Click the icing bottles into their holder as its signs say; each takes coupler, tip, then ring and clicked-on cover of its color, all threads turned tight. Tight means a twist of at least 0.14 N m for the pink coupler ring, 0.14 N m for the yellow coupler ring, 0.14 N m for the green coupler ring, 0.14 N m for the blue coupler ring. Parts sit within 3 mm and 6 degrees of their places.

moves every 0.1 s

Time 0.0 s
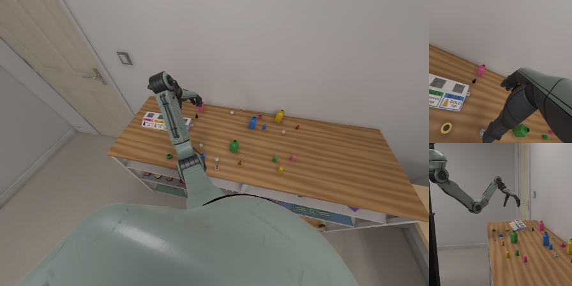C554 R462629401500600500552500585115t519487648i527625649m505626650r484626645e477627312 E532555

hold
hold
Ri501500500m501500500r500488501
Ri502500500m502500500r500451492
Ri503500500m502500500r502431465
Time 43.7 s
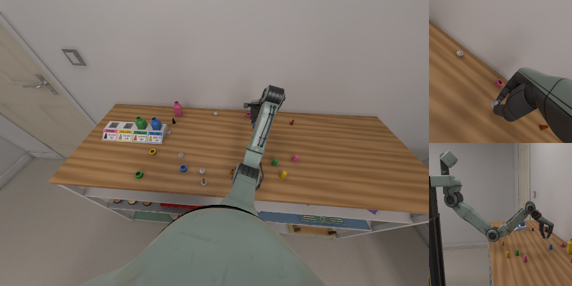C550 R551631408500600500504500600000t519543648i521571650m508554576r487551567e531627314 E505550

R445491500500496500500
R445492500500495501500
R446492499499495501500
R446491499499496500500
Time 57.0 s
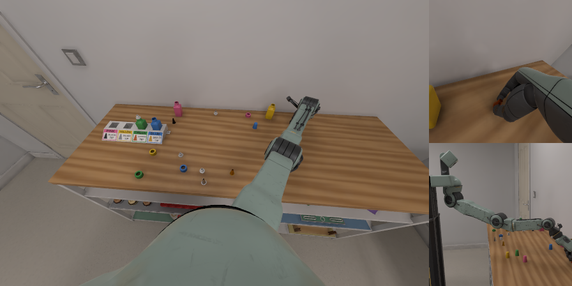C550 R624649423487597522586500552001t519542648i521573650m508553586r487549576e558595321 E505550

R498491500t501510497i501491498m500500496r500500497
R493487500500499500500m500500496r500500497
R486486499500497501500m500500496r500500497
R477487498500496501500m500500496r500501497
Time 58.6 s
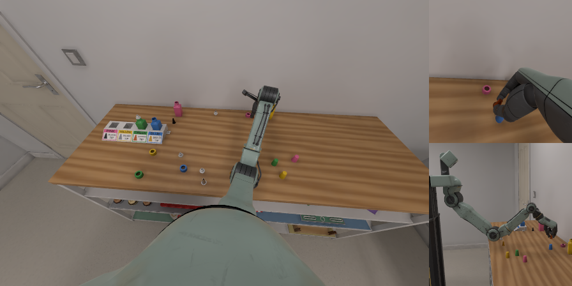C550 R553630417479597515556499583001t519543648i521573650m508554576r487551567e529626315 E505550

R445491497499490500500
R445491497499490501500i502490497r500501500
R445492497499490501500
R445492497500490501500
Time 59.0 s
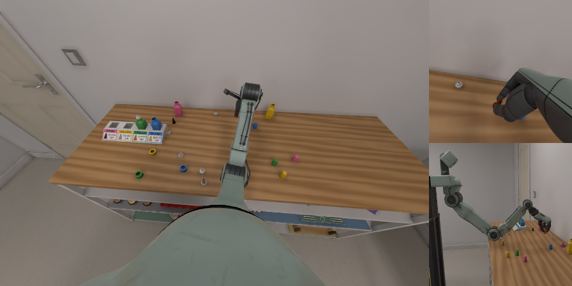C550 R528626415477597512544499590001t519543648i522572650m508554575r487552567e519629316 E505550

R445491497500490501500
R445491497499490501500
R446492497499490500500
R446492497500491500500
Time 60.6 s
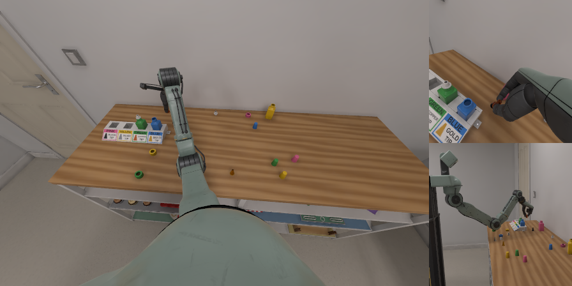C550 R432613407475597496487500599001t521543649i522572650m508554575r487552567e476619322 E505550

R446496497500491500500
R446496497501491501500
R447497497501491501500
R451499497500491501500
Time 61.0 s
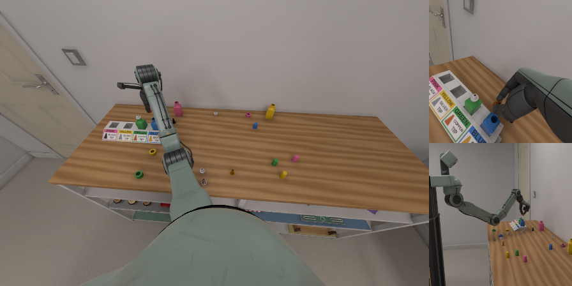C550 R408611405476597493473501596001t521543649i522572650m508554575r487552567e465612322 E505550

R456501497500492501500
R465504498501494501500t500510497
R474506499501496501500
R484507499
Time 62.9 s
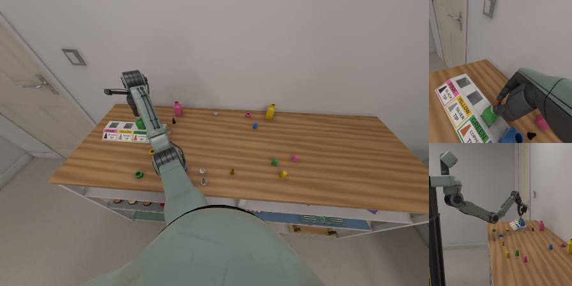C550 R392617404476597491464500593001t520543649i522572650m508554575r487552567e457610320 E505550

R500506500
R500506500
R500505500
R500505500
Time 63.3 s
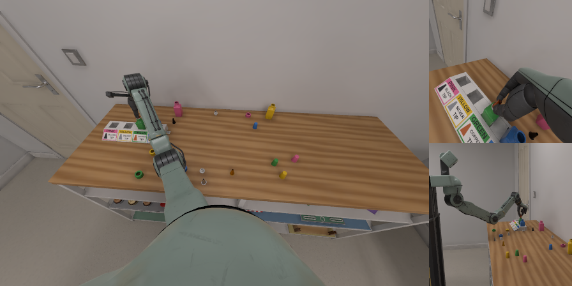C550 R392620404476597491464500593001t520543649i522572650m508554575r487552567e458611319 E505550

Rt502509497
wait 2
Rt501505499i501495499
R500502500t500501500i500501500
Rt500499500
hold
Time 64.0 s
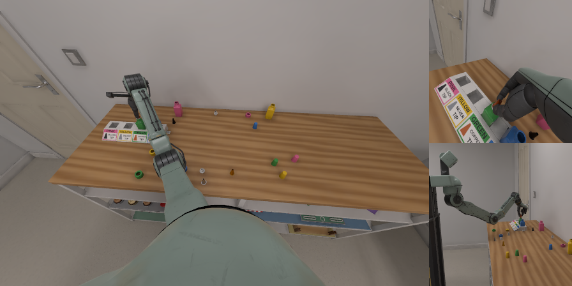C550 R392620404476597491464500593003t520542649i522574650m508554575r487552567e458611319 E505550

Rt500499500i500501500
hold
Rt500495500i499505500m500500501r500500501
Rt499489500i498508500m500499506r500498505
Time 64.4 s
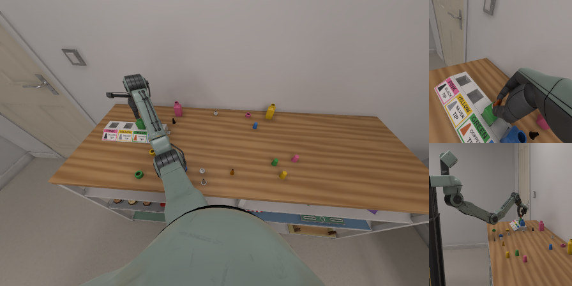C550 R392621404476597491464500593008t520538649i521577650m508554576r487552568e458611319 E505550

Rt499487500i498510500m500499507r500499506
R500497500t500488500i499511500m500497506r500499506
R500491500t500492500m500498505r500499506
R501485500i500503500m499500506r500498505
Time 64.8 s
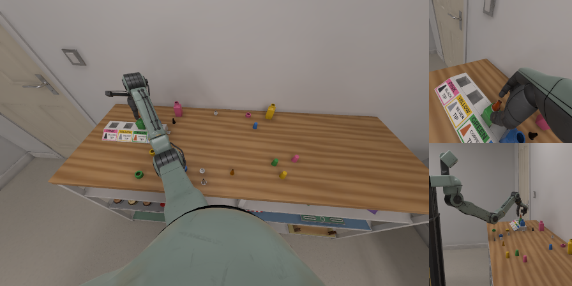C550 R392618404476597491464500593027t519524649i520589650m508551585r487549576e458610320 E505550

R502480500m499501505r500499504
R505479500500501500500
R513483501500502500500r500500501
R522487503500504500500
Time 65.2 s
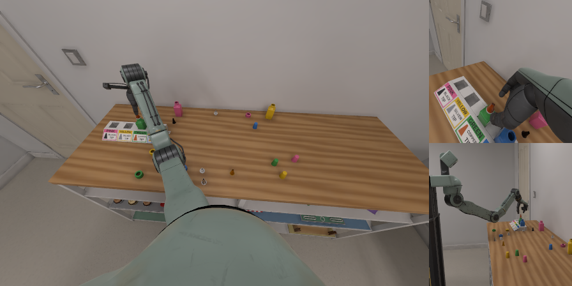C550 R396610404476597492466500594028t519523649i520589650m508552589r487549579e458607322 E505550

R533491505499506500500
R542493507499508500500
R549495508500509500500
R553498507500510500500
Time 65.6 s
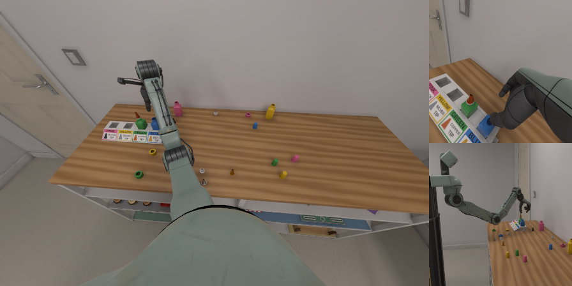C550 R415607408474597495479499598028t519523649i520589650m508552589r487549579e465610324 E505550

R554499507499510500500
R554500508499510500500
R554501508500510500500
R554501508500510500500
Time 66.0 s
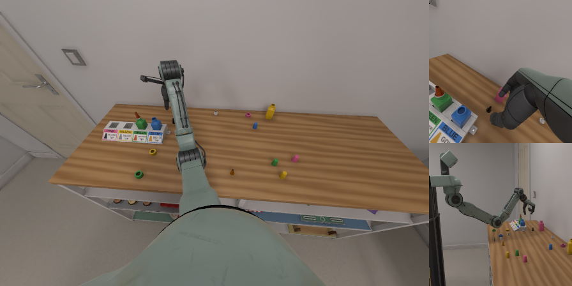C550 R439607412473596499494500600028t519523649i520589650m508552589r487549579e476615325 E505550

R554502508500510500500
R554502508500510500500
R554502508499510500500
R554503508499510499500
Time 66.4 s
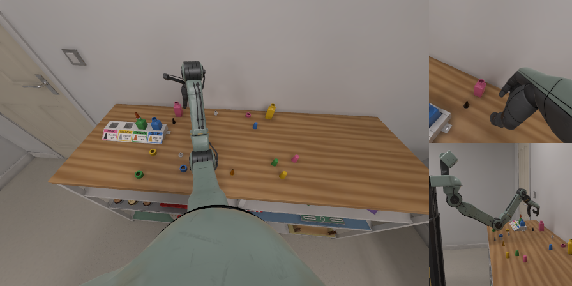C550 R463608416472596502510500600028t519523649i520589650m508552589r487549579e488617326 E505550

R554503508500510499500
R553503507500510500500
R553503507500510500500
R553503508500510500500
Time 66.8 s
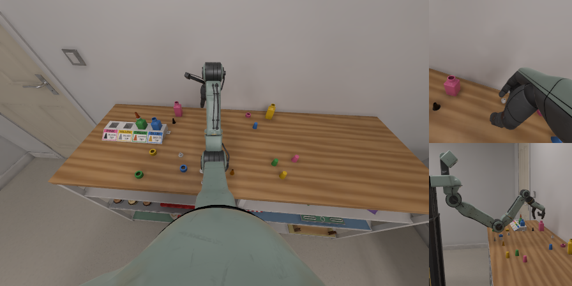C550 R487610420473596507525500597028t519523649i520589650m508552589r487549579e499618326 E505550

R553504508500510500500
R553504508500510500500
R554504508501510500500
R554503507501510500500
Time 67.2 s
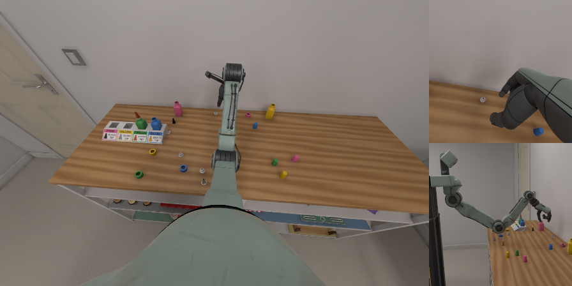C550 R511612424473596511539500592028t519523649i520589650m508552589r487549579e510618327 E505550

R553504507500511499500
R553504508500511499500
R553504508500510500500
R553504508501510500500
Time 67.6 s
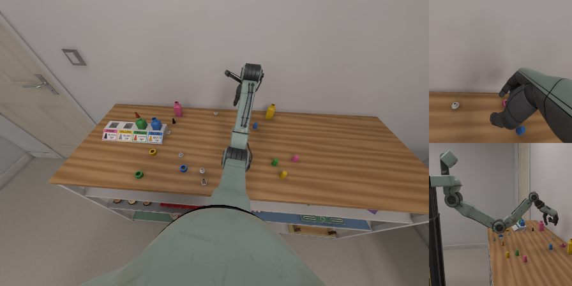C550 R535613428475596515553501585028t519523649i520589650m508552589r487549579e520615327 E505550

R554504507501510500500
R553504507501510500500
R553504508501511499500
R553505508500511499500
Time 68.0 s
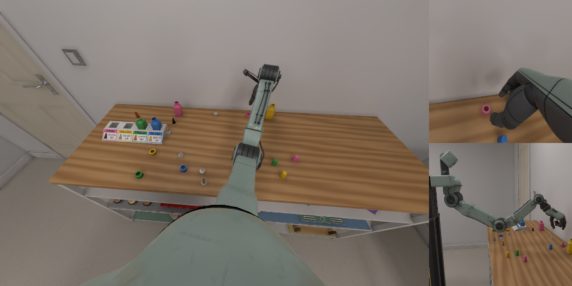C550 R559615432478596519566501575028t519523649i520589650m508552589r487549579e530610327 E505550

R553505508500510499500
R552505507501510499500
R549506507501510500500
R544506507501509500500
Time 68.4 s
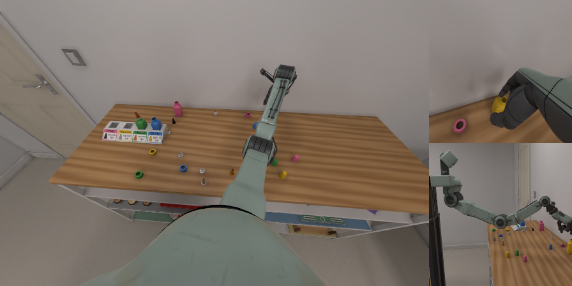C550 R582618435480596522576501565028t519523649i520589650m508552589r487549579e539601328 E505550

R535506505501507499500
R525507504501505499500
R514507503501504499500
R506504502
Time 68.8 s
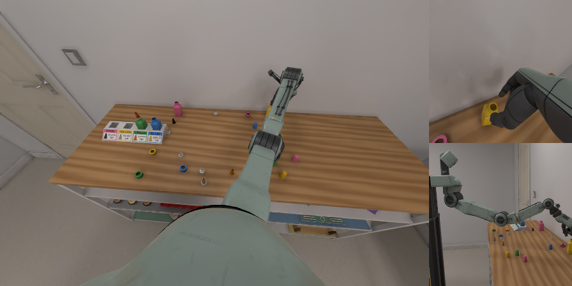C550 R592621437482595524580500559028t519523649i520589650m508552589r487549579e544595329 E505550

R501502501
hold
hold
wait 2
R500502500t500503500i499497500
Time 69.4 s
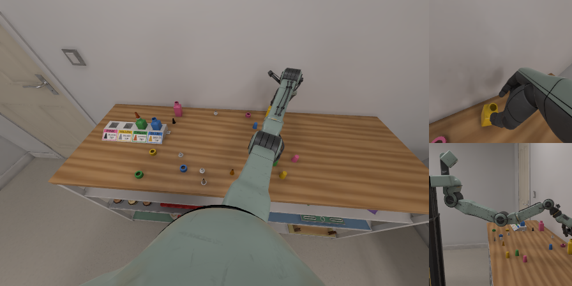C550 R592621437483595524581500559028t519523649i520589650m508552589r487549579e544595329 E505550

R499505501t500502500i499498500
R498509502t500506499i500494499m500500499r500500499
R498511503t500501500i500497500m500501501r500500501
R498513503i500498500r500500501
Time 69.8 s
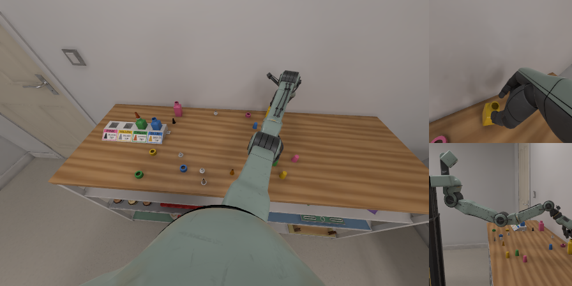C550 R591625438483595524581500559022t519527648i520585650m508552588r487549579e544596329 E505550

R497513503t500503499i500495499m500501500r500500499
R498510502t500501500i500499500m500500501r500499500
R499506501t500501500i500498500
Rt500504500i500495499m500500499r500500499
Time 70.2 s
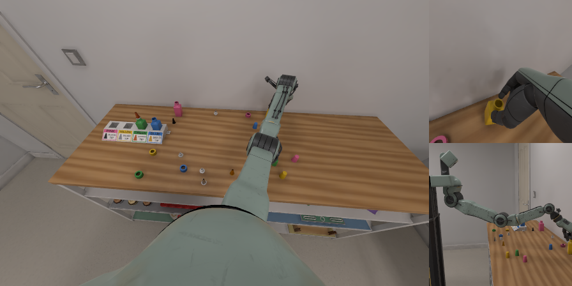C550 R591629439483596524581500559021t519528648i520584650m508552589r487548580e543597329 E505550

Rt500500501i500501500m500500501r500501500
Rt500499500i500502500m500500501
Rt500498500m500500501r500500501
Rt500502500i500499500
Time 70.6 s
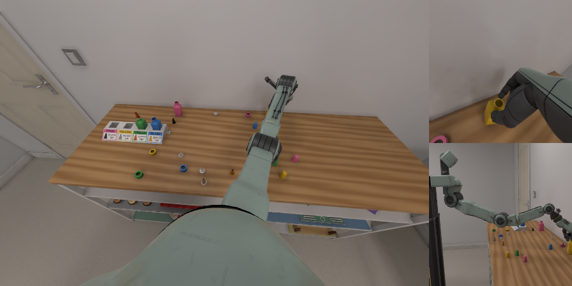C550 R591629439483595524581500559020t519528649i520584650m508552590r487549580e543597329 E505550

Rt500506500i500495500
Rt500509500i501492500
Rt500511500i501490500
Rt500500499i500498500
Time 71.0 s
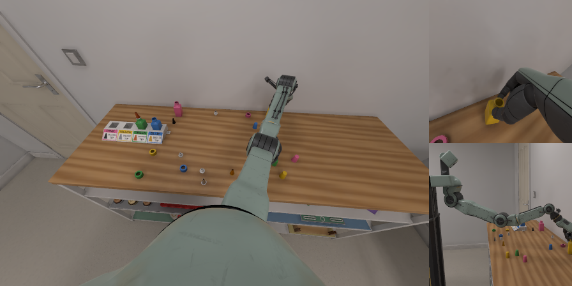C550 R591629439483595524581500559010t519536649i521577651m508552590r487548580e543597329 E505550

Rt500502499i500498499m500500499r500500499
Rt501507497i501493497m500499496r500500496
Rt501512497i501491497
Rm500500496r500500496
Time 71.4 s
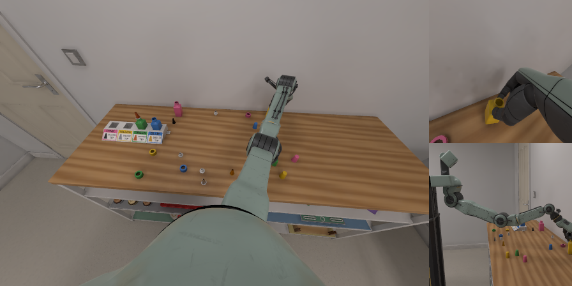C550 R590629439483596524581500559009t520536648i521576649m508552586r487548576e543597328 E505550

Rt501512497i501490497m500500496r500500497
Rm500500496r500500497
Rm500500496r500500497
Rm500500496r500501497
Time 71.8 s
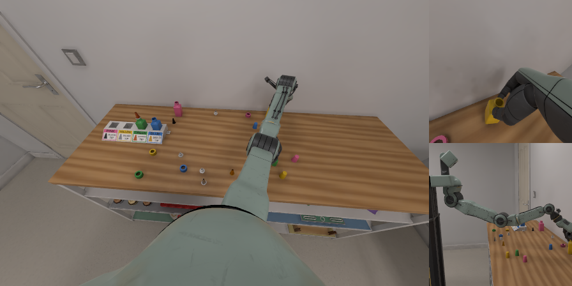C550 R590629439483596524581500559008t520536648i521576649m508552581r487549572e543597328 E505550

hold
R499495498m500500497r500501497
R499490494
R499489488m500501498r500501498
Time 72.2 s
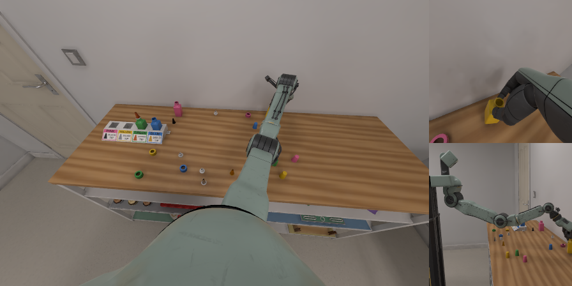C550 R590627437483595524581500559009t520536648i521576649m508552577r487550569e543598328 E505550

R499490483
R498493479m500502499r500502499
R498496476
R498501477
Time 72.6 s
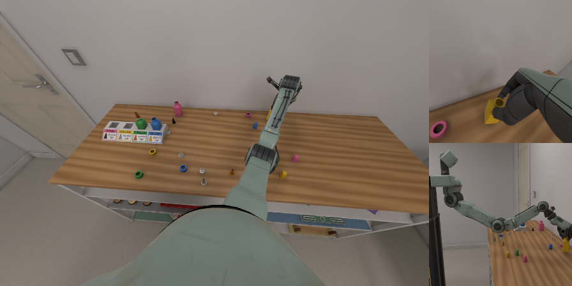C550 R590625428483595524581499559010t520536648i521576649m508554576r487552567e542607324 E505550

R498504481
R499505487
R500505493
R500503497
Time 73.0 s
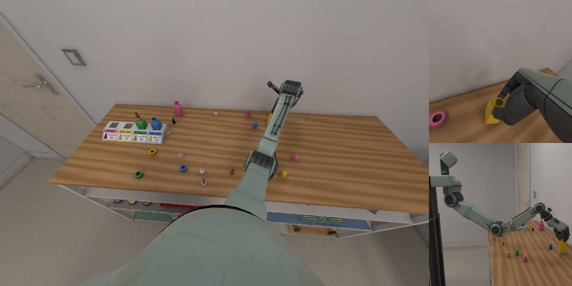C550 R589627423483595524581500559010t520536648i521576649m508554576r487552567e542613320 E505550

hold
hold
hold
hold
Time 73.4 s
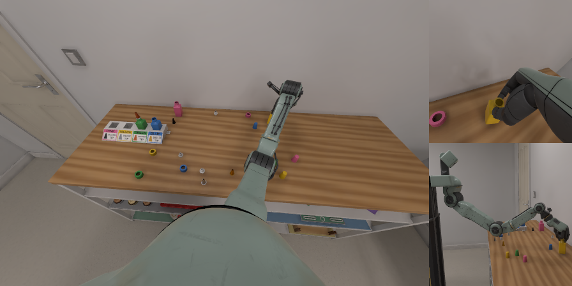C550 R589627423483595524581500559010t520536648i521576649m508554576r487552567e542613320 E505550

R499500499
R499502499
R500504499
R500505500
